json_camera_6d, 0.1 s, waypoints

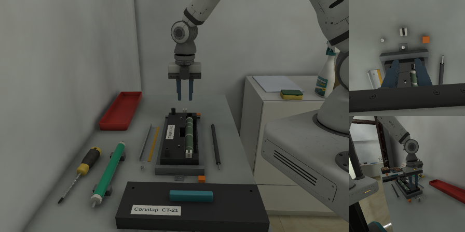R 38 -69 909, 3 91 42, 100 1 -8, 28. Base. Camera 422, -2 -90 -43
{"arm": {"position": [0.038, -0.069, 0.909], "rotation": [0.074, -0.424, 0.903, 0.997, 0.009, -0.078], "gripper": 0.028}, "base": [0.000, 0.000, 0.000]}

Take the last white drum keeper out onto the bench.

{"arm": {"position": [0.038, -0.044, 0.854], "rotation": [0.078, -0.425, 0.902, 0.997, 0.007, -0.083], "gripper": 0.028}, "base": [0.000, 0.000, 0.001]}
